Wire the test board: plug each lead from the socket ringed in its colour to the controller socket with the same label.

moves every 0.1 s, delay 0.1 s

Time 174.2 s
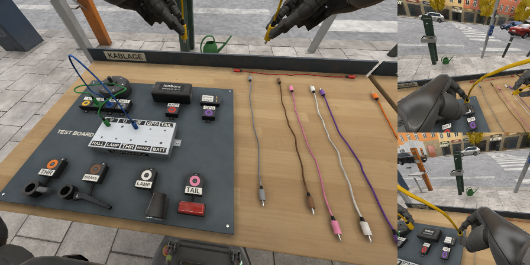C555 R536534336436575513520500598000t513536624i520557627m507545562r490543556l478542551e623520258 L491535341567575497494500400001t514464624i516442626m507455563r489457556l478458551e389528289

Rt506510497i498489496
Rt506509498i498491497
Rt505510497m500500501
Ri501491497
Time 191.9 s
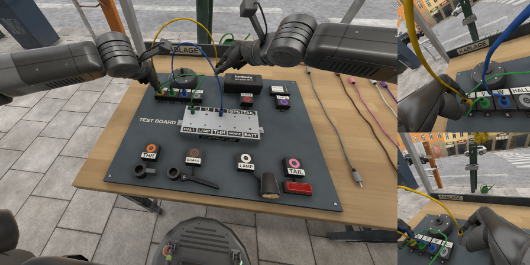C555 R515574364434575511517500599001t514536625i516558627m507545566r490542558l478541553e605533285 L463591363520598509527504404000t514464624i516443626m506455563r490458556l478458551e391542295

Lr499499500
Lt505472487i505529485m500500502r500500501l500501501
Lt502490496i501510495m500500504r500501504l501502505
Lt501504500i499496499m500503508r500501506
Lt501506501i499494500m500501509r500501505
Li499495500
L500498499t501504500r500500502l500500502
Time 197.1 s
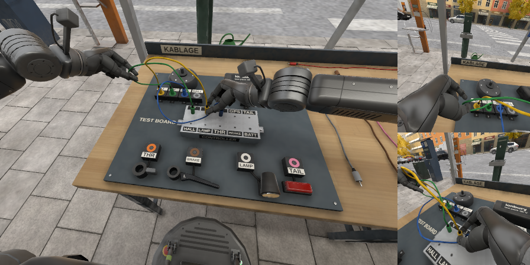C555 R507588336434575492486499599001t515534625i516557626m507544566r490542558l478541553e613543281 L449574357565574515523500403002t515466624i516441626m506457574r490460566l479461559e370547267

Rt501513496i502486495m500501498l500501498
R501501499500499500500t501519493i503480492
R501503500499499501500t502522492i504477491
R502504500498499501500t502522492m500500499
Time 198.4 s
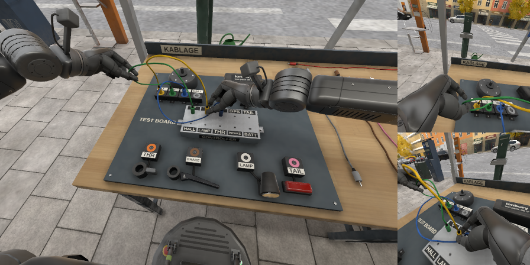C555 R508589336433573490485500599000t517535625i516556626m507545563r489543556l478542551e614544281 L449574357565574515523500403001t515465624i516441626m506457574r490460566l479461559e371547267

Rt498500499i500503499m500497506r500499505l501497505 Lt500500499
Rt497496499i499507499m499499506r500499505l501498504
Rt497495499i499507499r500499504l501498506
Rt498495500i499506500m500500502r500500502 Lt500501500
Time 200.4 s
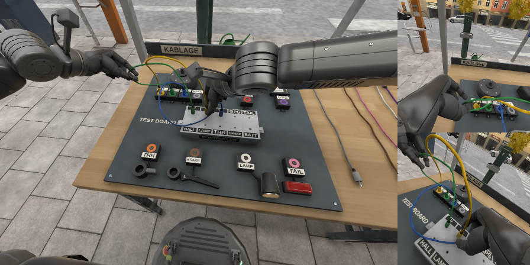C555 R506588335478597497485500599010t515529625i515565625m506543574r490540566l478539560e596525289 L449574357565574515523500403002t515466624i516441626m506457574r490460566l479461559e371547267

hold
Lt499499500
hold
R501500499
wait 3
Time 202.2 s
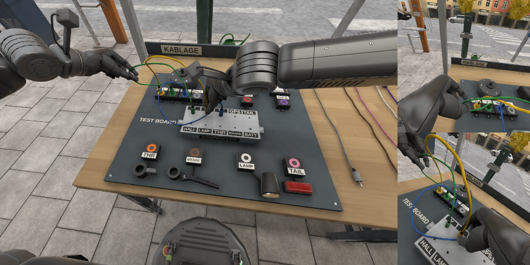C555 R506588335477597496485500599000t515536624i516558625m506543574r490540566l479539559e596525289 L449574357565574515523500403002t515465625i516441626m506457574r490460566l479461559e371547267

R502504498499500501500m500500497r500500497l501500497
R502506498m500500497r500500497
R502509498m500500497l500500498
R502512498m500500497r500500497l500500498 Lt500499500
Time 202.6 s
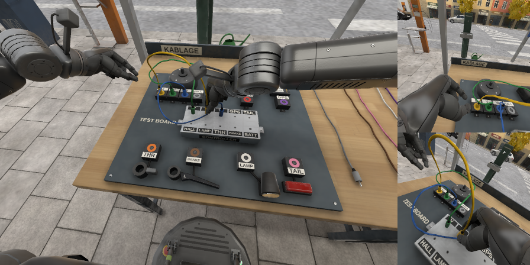C555 R507588336475597496485501599000t515538624i516558625m506544570r490540562l479539556e597526289 L449574357565574515523500403003t515466624i516441626m506457574r490460566l479461559e371547267

R503514497
Rm500500497r500501497l500501498
R502512498499500499500
hold
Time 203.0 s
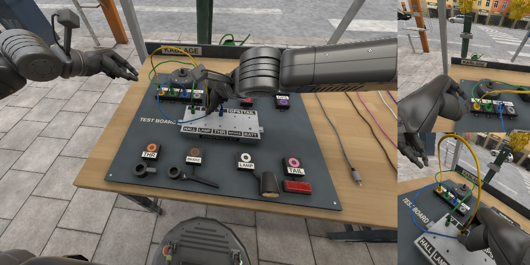C555 R507590336474597496485500599000t515538624i516558625m507544567r490540559l479540553e597527289 L449574358565574515523500403002t515465624i516441626m506457574r490460566l479461559e371547267

Rm500501498r500501498l500501498
hold
hold
Rm500501499r499502499l500501500
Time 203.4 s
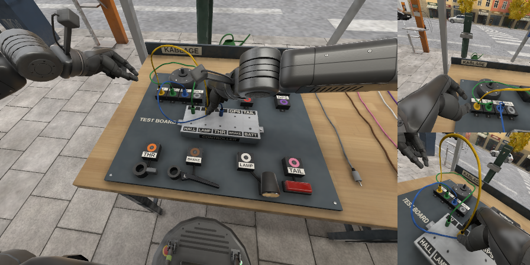C555 R507590336474597496485500599000t516538624i516558625m507545564r490541556l478541551e597527289 L449574358565574515523500403002t515465624i516441626m506457574r490460566l479461559e371547267

hold
hold
R502505498499500500500
R501501499500500500500
R501500499
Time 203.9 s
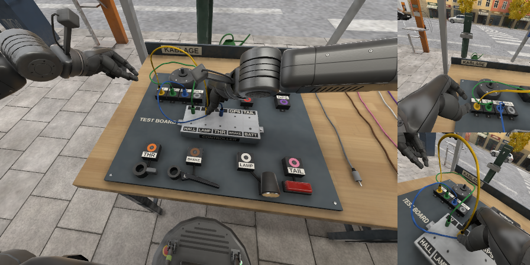C555 R507589336474596496485500599000t516538624i516558625m507546563r490543556l478542551e598527289 L449574358565574515523500403002t515465624i516441626m506457574r490460566l479461559e371547267

R501499499
hold
R501498499
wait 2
Rt504535482i507466481m500499500r500500501
Rt502519492i504480491m500498503r500499502l501498502
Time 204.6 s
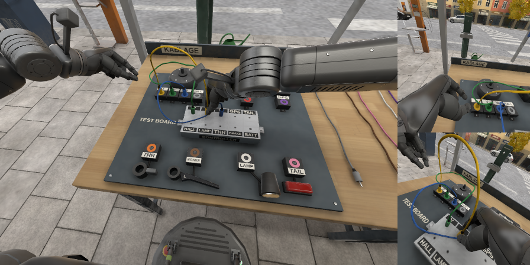C555 R507589335475597496485500599000t515538624i516558625m507546563r490543556l478542551e598527289 L449574357565574515523500403002t515465624i516441626m506457574r490460566l479461559e371547267

Rt500500499i500498499m500498508r500498505l501498506
Rt499493500i498504500m499499510r500498509l501498507
Rt499493500i497505500
R501499499i498504500r500499505l500499503
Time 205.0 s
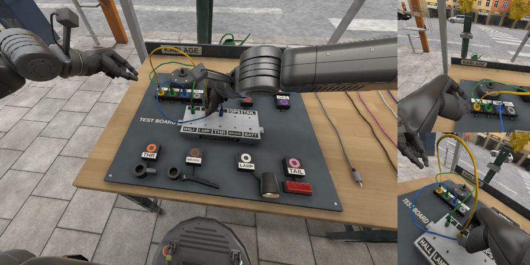C555 R507589335475597496485500599004t515533624i516561626m506543572r490541562l479540557e597527289 L449574357565574515523500403002t515465624i516441626m506457574r490460566l479461559e371547267

Rt500498500i499502500r500500503
Ri500500499m500500501r500500503
R503497499t500499500i500501500r500500503 L501493499t500506501i499494500
R508491500r500500503 L501483499
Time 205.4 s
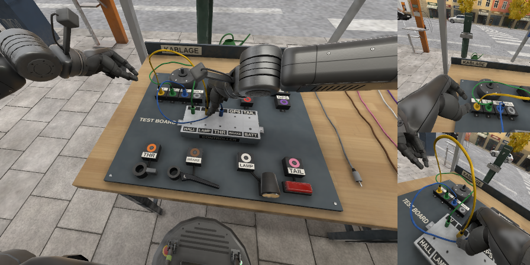C555 R507589335475597496485500599008t515530624i515563625m506544574r490540565l478539559e597526289 L449574357565574515523500403002t515465624i516441626m506457574r490460566l479461559e371547267

R514482500 L502472498500501500500t500505500
R518474501r501500500e512487486 L503466497500501501500
R523468501500501501500r500500499 L505463495500502503500
R527463499500502501500r500500498 L509463491499504505500
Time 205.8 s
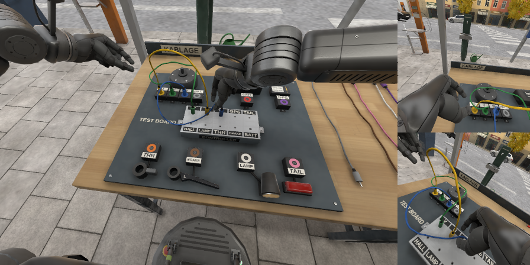C555 R512581336475597496485500599010t515529624i515564626m506544575r490540568l478539559e601524285 L449563357565575515522500402010t515471624i515435626m506457574r490460566l479461559e371545268

R531459496500503501500 L515466486498506508500
R534455494500504501500 L519471482498508510500
R535455491499505502500e521489471 L521478480499509512500e510481513
R534455489499506503500e520491471 L520485480499509512500
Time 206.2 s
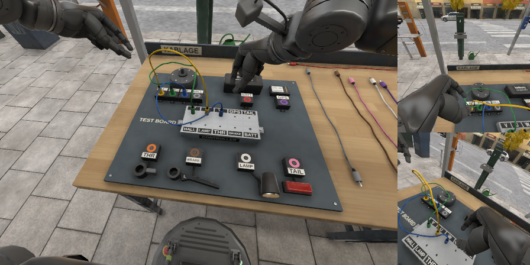C555 R525564335472596498490500600010t515529624i515564626m506544575r490540566l478539559e610519275 L455550351557582507513500401010t515471624i515435626m506457574r490460566l479461559e374540273

R530459489500506502500e517493474 L516490484499507509500
R526465490500505502500e513496479
R518476493e508497486 L502498497
R508488497
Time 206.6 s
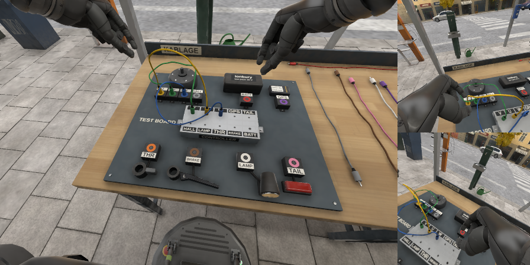C555 R536549331469595499498500600010t515529624i515564626m506544575r490540566l478539559e617516265 L459547346548588502505500400010t515471624i515435626m506457574r490460566l479461559e377534277

R501496499500501500500
L500500500
R500500499500500500500
hold
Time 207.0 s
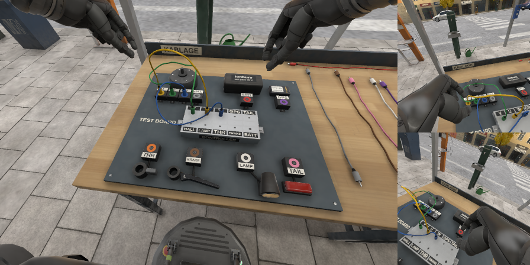C555 R537547331469595500499500600010t515529624i515564626m506544575r490540566l478539559e618516263 L459547346548587502505500400010t515471624i515435626m506457574r490460566l479461559e377534277

hold
hold
B501495500
B502487500
B504478500
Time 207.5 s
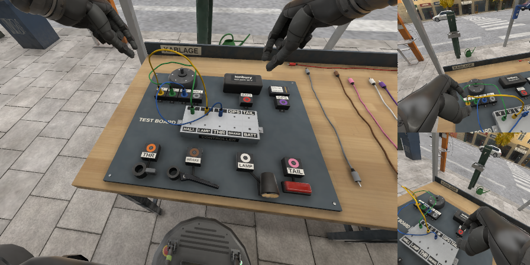C555 R538547331469595499498500600010t515529624i515564626m506544575r490540566l478539559e619516263 L460548346549587502505500400010t515471624i515435626m506457574r490460566l479461559e378534277

B505469500
B507461500
B508454500
B509447500
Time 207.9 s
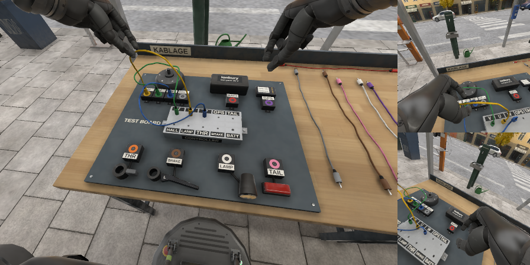C555 R538547331469595499499500600010t515529624i515564626m506544575r490540566l478539559e617516262 L460547346548588502505500400010t515471624i515435626m506457574r490460566l479461559e376534277

B510442500
B511438500
B511435499
B511432500
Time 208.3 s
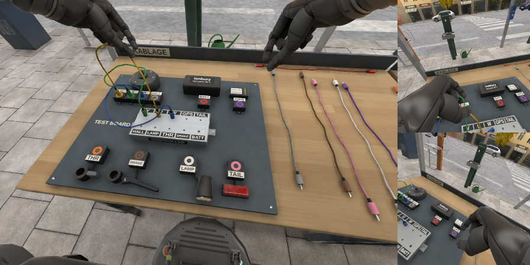C555 R538547331469595499498500600010t515529624i515564626m506544575r490540566l478539559e615516263 L460547346548587502505500400010t515471624i515435626m506457574r490460566l479461559e374534277

B512432500
B512433500
B511434499
B511436500
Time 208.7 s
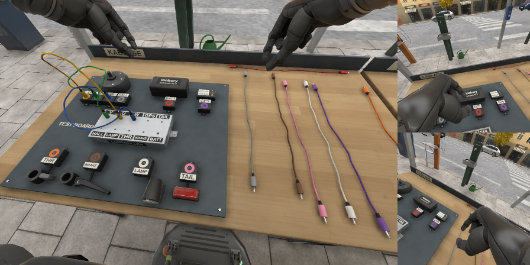C555 R537547331469595499498500600010t515529624i515564626m506544575r490540566l478539559e614516263 L459547346548587502505500400010t515471624i515435626m506457574r490460566l479461559e373534276

B510442500
B509446500
B508453500
B507460500
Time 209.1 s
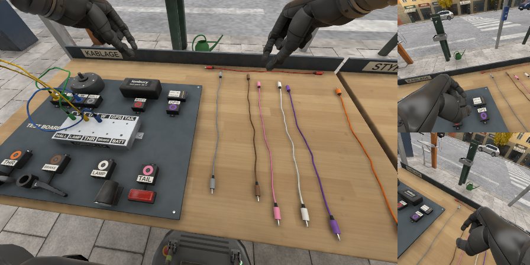C555 R537548331469595499498500600010t515529624i515564626m506544575r490540566l478539559e615516263 L459547346548588502505500400010t515471624i515435626m506457574r490460566l479461559e374534276

B506468500
B504475500
B503484500
hold
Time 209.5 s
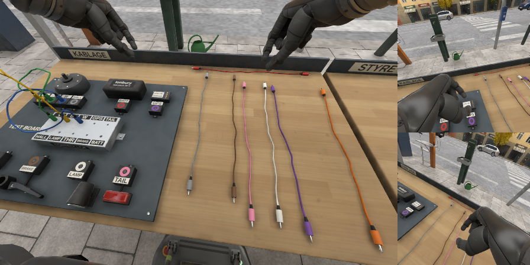C555 R537548331469595499498500600010t515529624i515564626m506544575r490540566l478539559e616516263 L459547346548588502505500400010t515471624i515435626m506457574r490460566l479461559e375534276

hold
hold
hold
hold
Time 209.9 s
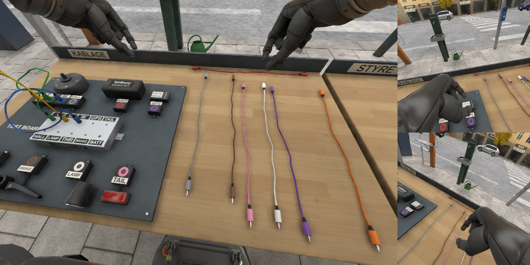C555 R537547331469595499498500600010t515529624i515564626m506544575r490540566l478539559e619516263 L459548346549587502505500400010t515471624i515435626m506457574r490460566l479461559e378534276

hold
R508502489500505497500 L509502504500505504500
R513505478500510493500 L516505510501510508500
R519507468500515490500 L523507515501515512500
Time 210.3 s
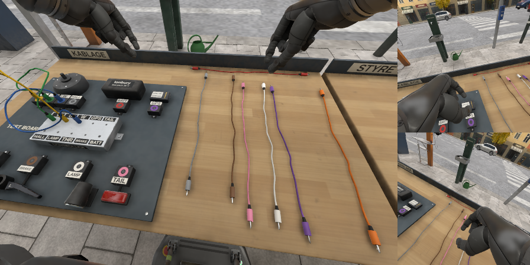C555 R539548328472596501503500600010t515529624i515564626m506544575r490540566l478539559e619515262 L461548347545589500500500400010t515471624i515435626m506457574r490460566l479461559e378534278

R524509464499518488500 L527508518502518514500
R526511460498520486500 L531510520504520515500
R527512458497521486500e497483484 L533512521505521516500
R526513458495521486500 L535512521507521516500
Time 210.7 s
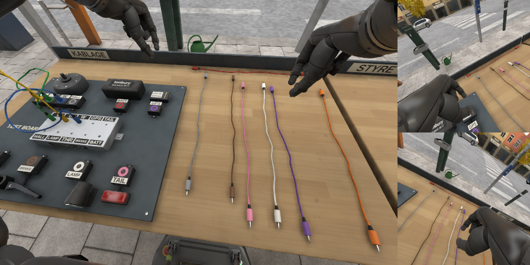C555 R549553314489599504528499596010t515529624i515564626m506544575r490540566l478539559e620511255 L472553355526596494475501403010t515471624i515435626m506457574r490460566l479461559e388530290

R524513458494521486500 L537512519508522515500e538492527
R519513460493521486500 L540511517509522514500
R515513461492521487500 L544512516510521514500
R510513463490521487500 L549513515512521513500
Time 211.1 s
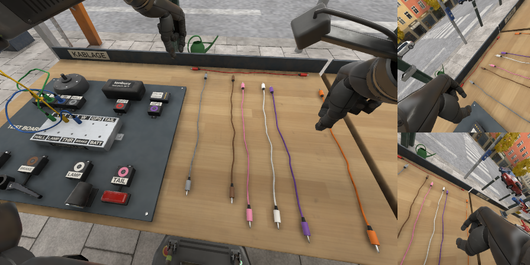C555 R559559298508600497555498583010t515529624i515564626m506544575r490540566l478539559e617505252 L486559364503600500446501416010t515471624i515435626m506457574r490460566l479461559e404528302

R507513464489521488500 L552513514513522512500
R505513465489522489500e472481513 L553513513513522511500e546501517
R505513465488522490500e474484512 L553513512514522510500e546501514
R504513467487521491500 L554512510515522508500e544503511
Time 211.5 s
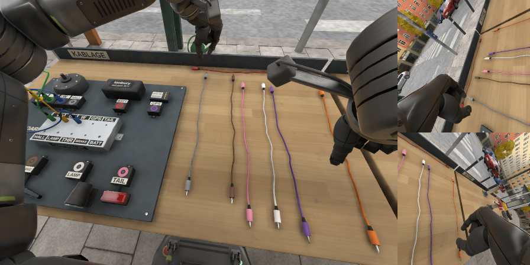C555 R563564282521596479577497563010t515529624i515564626m506544575r490540566l478539559e607497256 L507564371488598518422502437010t515471624i515435626m506457574r490460566l479461559e423528310

R502513470487520492500 L555512507515522507500
R499514476487520492500 L557513503516521506500
R497513480487520494500 L558513499516521505500
R496514483486520495500 L559513496516521504500
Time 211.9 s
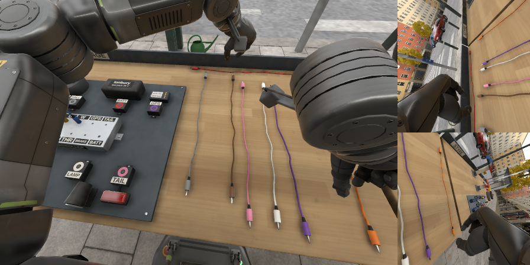C555 R564570271522587457592496540010t515529624i515564626m506544575r490540566l478539559e598493262 L530570375487590542406503465010t515471624i515435626m506457574r490460566l479461559e441530314

R495513485486520496500 L559513494516521503500e539512500
R495514486486519497500 L558513493516521501500e538514499
R495514486487519498500 L556514494516521500500e535523498
R496518488489516499500 L549518495514518499500e532531498
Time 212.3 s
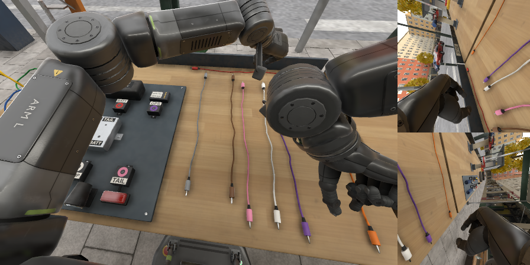C555 R562575264512576436599496513010t515529624i515564626m506544575r490540566l478539559e593497270 L555575374499578563400503495010t515471624i515435626m506457574r490460566l479461559e457535315

R497521491491513500500 L538521496511514499500
R497525493493509500500 L526525497508510499500
R497527495496506500500 L515527498505506499500
R498526497 L506527498502503499500
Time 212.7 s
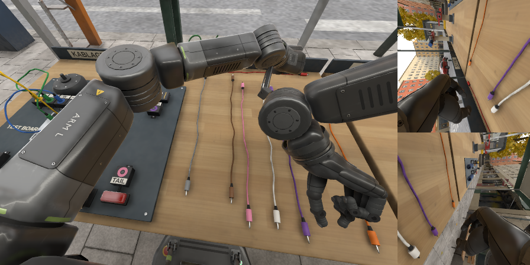C555 R560585260500567426600496497010t515529624i515564626m506544575r490540566l478539559e593504277 L571585373512568572401503514010t515471624i515435626m506457574r490460566l479461559e468546314

R499522499 L500522499501501499500
R499513499 L499512498
R499505499 L499504498
hold
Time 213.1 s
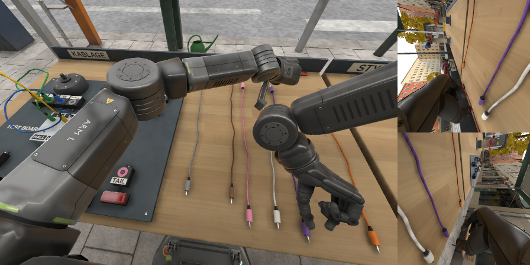C555 R560593259499567425600496495010t515529624i515564626m506544575r490540566l478539559e592510283 L572593373514567573401504516010t515471624i515435626m506457574r490460566l479461559e470553313

hold
hold
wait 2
R497498500 L497498499
R496498500
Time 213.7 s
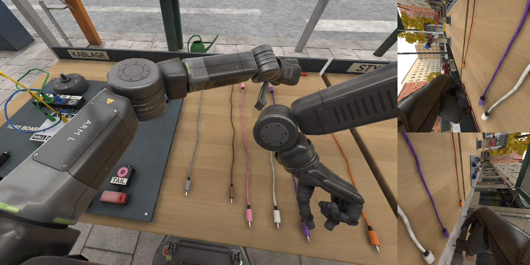C555 R561593260499567426600496495010t515529624i515564626m506544575r490540566l478539559e592510283 L572593373514567573401504516010t515471624i515435626m506457574r490460566l479461559e470553313

L497499500
hold
hold
L499498499
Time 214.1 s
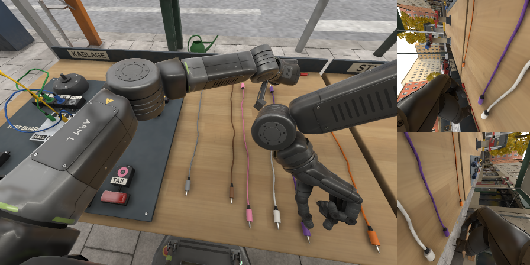C555 R560592260499567426600496495010t515529624i515564626m506544575r490540566l478539559e591510283 L571593373514567573401504516010t515471624i515435626m506457574r490460566l479461559e469553314

R499500499 L499499499
R499505499 L499504499
R499510499 L499509498500499500500
R499514499 L499513498500498500500
R498515499 L499514498
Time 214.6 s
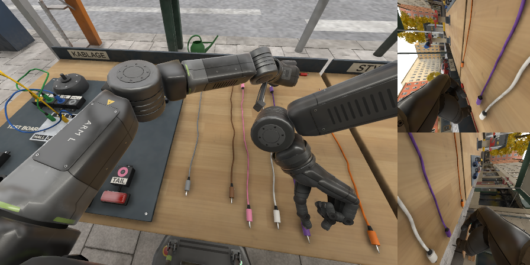C555 R560595260499567426600496495010t515529624i515564626m506544575r490540566l478539559e591511284 L571595373514567573401504515010t515471624i515435626m506457574r490460566l479461559e470554314

R498515499 L498515499500499500500e501515499
R499514499500500500500 L498513499e501517499
R499511499 L499511499500499500500e501516498
R499508500 L499508499e501512498
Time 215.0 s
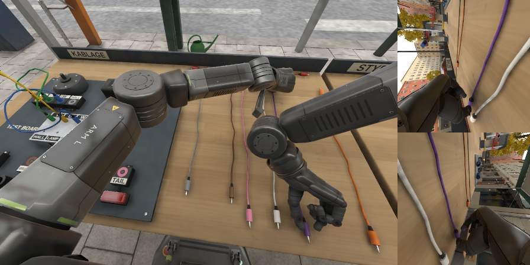C555 R560601259499567425600496495010t515529624i515564626m506544575r490540566l478539559e589516288 L571601373512567573401504513010t515471624i515435626m506457574r490460566l479461559e470559313

R499506500 L499505499
R499505499 L499504499
hold
Rt503499501i500501500 L499503499
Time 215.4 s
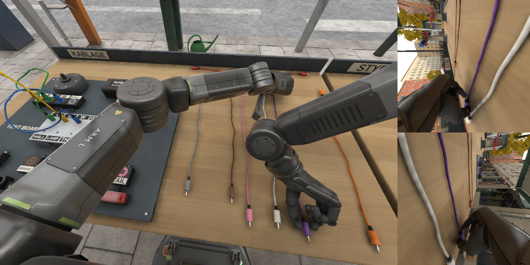C555 R560603260499567425600496495009t513530624i515564626m506544575r490540566l478539559e589518289 L571603373512567574401504513010t513471624i515435626m506457574r490460566l479461559e470562313

Ri500499500 Li500501500
Rt503504501i501495500 Lt502495501i501506500
Rt503505500
Rt503506500i501494500 L499503500t502495500i501507500
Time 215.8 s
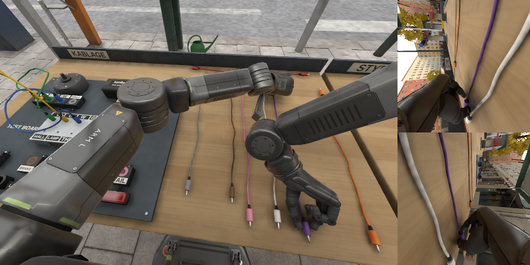C555 R560603260500566425600495495009t512530624i515564626m506544575r490540566l478539559e589518289 L572603373512566574401504513010t513471624i515436626m506457574r490460566l479461559e471562313

Rt503507499i501492499 Lt502492499i501509499
Rt502506500 Li501509499
Rt502505500i501492499 Li502510499
Rt502501500i501495499 Lt501499499i501508498
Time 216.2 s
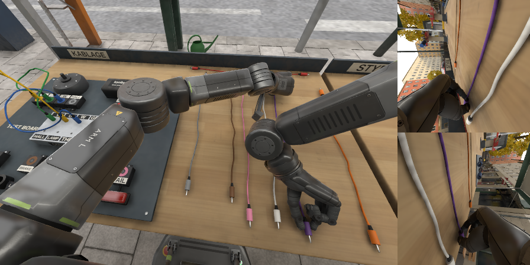C555 R560603260500566425600495496002t513535625i515561626m506544575r490540566l478539559e589518290 L572603373513566574401504513001t514464624i515439627m506457574r490460566l479461559e471562313

Rt503505498i502491497m500500498r500500499 Lt502494498i502511496m500500499r500500499l500500499
Rt503510496i502487495m500500497r500500497l501501498 Lt502489496i502515494m500500497r500500497l501500497
Rt503512496i503485495 Lt502488496i503516494
R498501499m500500497r500500497l501501497 L497501500m500500497r500500497
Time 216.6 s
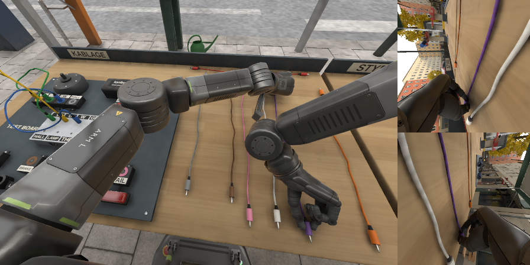C555 R560603260500566425600495496000t513537624i515560626m506544573r490540565l479539559e589518289 L572603373513566574401504513000t514464624i515440627m506457573r490460565l479461558e470562313

R498498500t502509497m500500497r500500497 L497498499t502490497m500500497r500500497l501499498
R498493500m500500497r500500497l500500498 L497493499m500500497l500500498
R498488501t502510497m500500497r500500497l500500498 L497487498500500500500m500500497r500500497l500500498
R499488500t502510497i501489496m500500497r500500497l500500498 L498486497t501491497i502512496m500500497l500500498
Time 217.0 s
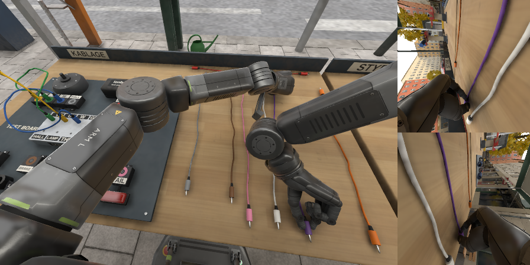C555 R560602260499567425600496495000t514536624i517559626m506544570r490540561l479540556e589517288 L571602372512567573401504513000t515464624i516442626m507456569r491460561l479460555e470562313

Rt501507498i500493498m500500497l500501498 Lt500494499i501508498m500500497r499500497l500499498
Rt501506498i500495498m500500497r500501498 Li500507498m500499498r499499499
R499499499m500500499r500502499 Ll500499500
Rr500502500 L499499499t501493498i501507498r500498501
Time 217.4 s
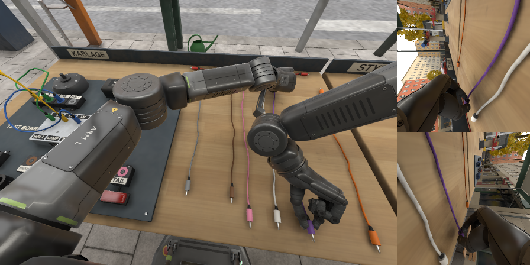C555 R560600260499567426600496495001t514536624i516559626m506544566r490540558l479541553e590515287 L571599372512567573401504513001t514465625i516442626m507456566r490460558l479460553e469560313

R499496499t502507498i501493498 L499496499t501491497i501508498m500500501
R499487500502501501500t501508498i501492498 L499487498498498501500t501490497m500501500r500499499
R499476500503503501500i501491498m500500499r499500499 L499475499497497502500i502510497m500500499l500500499
R500466500505504501500l500500499 L499465498495495502500
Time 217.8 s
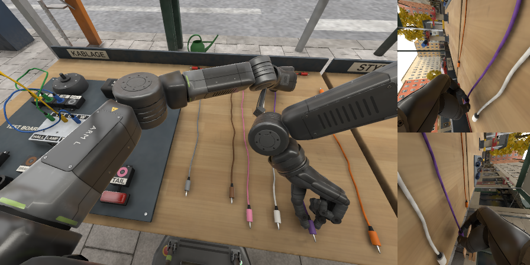C555 R560598260499567426600497495001t514536624i516559626m506544566r490542558l479541553e591513285 L571598372511567573401504512001t514464625i516441627m507456566r490458559l479459553e469559313

R501460500506504501500m500501498 L497460498494493502500r500499499l500499499
R502458501509503501500 L492459499491491502500
R503459503511502500500t502511497i502490497r500501499l500501499 L484459501489488502500e504471497
R505462506513500499500t502509497i502492497m500500499 L475462502487484501500e498471498
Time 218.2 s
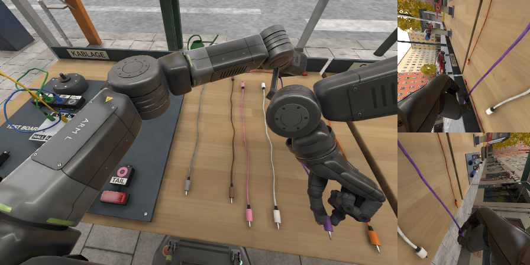C555 R560583261493574433599499489001t514535624i516558626m506545564r490542557l478541552e597503273 L570583372503574567400501503001t514465625i516442626m507455565r490457557l478458552e472550313

R506466507514498499500t502510497i502490497r500501499 L467465503486481499500e491473500
R507469508515496499500t502508497i501492497 L461468504484479497500e484471500
R507470509516494498500 L458469504483478496500e481474500
R508470511517493498500 L455470502483478495500m500500499r500500499e477478501
